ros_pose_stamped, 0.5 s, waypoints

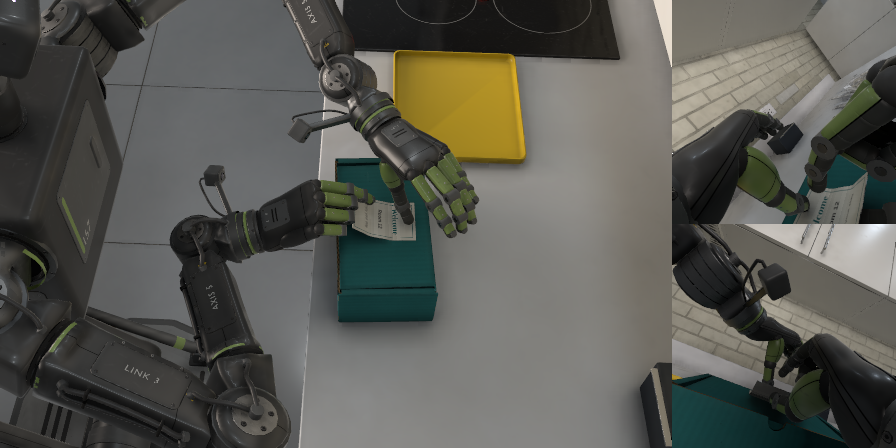R 453 29 111, 88 27 -39, 42 -7 90, 13, tips 15 26 124, 16 65 126, 7 45 67, -10 41 61, -22 40 55. L 545 0 123, 40 -51 -76, -47 60 -65, 96, tips 15 7 123, 21 -106 124, 4 -106 125, -13 -107 122, -28 -104 103. Base. Camera 450 -659 1023, -2 58 -81, 100 5 0
right_pose: {position: {x: 0.4531, y: 0.0287, z: 0.1111}, orientation: {x: 0.556, y: 0.621, z: 0.473, w: 0.285}}
right_gripper: {position: 0.0134}
right_thumb: {thumb_x: 0.0148, thumb_y: 0.0264, thumb_z: 0.1243}
right_index: {index_x: 0.0159, index_y: 0.0646, index_z: 0.1255}
right_middle: {middle_x: 0.0066, middle_y: 0.0448, middle_z: 0.0669}
right_ring: {ring_x: -0.0103, ring_y: 0.0414, ring_z: 0.0612}
right_little: {little_x: -0.0217, little_y: 0.0401, little_z: 0.0553}
left_pose: {position: {x: 0.5450, y: -0.0003, z: 0.1232}, orientation: {x: -0.303, y: 0.888, z: -0.326, w: 0.112}}
left_gripper: {position: 0.0960}
left_thumb: {thumb_x: 0.0149, thumb_y: 0.0066, thumb_z: 0.1233}
left_index: {index_x: 0.0209, index_y: -0.1058, index_z: 0.1238}
left_middle: {middle_x: 0.0039, middle_y: -0.1060, middle_z: 0.1252}
left_ring: {ring_x: -0.0128, ring_y: -0.1067, ring_z: 0.1219}
left_little: {little_x: -0.0277, little_y: -0.1037, little_z: 0.1026}
base: {forward: 0.0000, left: 0.0000, turn_left: 0.000}

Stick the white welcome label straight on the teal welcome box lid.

right_pose: {position: {x: 0.4537, y: 0.0285, z: 0.1107}, orientation: {x: 0.556, y: 0.621, z: 0.473, w: 0.284}}
right_gripper: {position: 0.0186}
right_thumb: {thumb_x: 0.0155, thumb_y: 0.0224, thumb_z: 0.1239}
right_index: {index_x: 0.0154, index_y: 0.0670, index_z: 0.1249}
right_middle: {middle_x: 0.0066, middle_y: 0.0436, middle_z: 0.0720}
right_ring: {ring_x: -0.0103, ring_y: 0.0416, ring_z: 0.0640}
right_little: {little_x: -0.0215, little_y: 0.0401, little_z: 0.0581}
left_pose: {position: {x: 0.5455, y: -0.0007, z: 0.1209}, orientation: {x: -0.302, y: 0.888, z: -0.328, w: 0.112}}
left_thumb: {thumb_x: 0.0159, thumb_y: 0.0076, thumb_z: 0.1233}
left_index: {index_x: 0.0209, index_y: -0.1053, index_z: 0.1241}
left_middle: {middle_x: 0.0039, middle_y: -0.1062, middle_z: 0.1252}
left_ring: {ring_x: -0.0128, ring_y: -0.1069, ring_z: 0.1218}
left_little: {little_x: -0.0277, little_y: -0.1044, little_z: 0.1025}
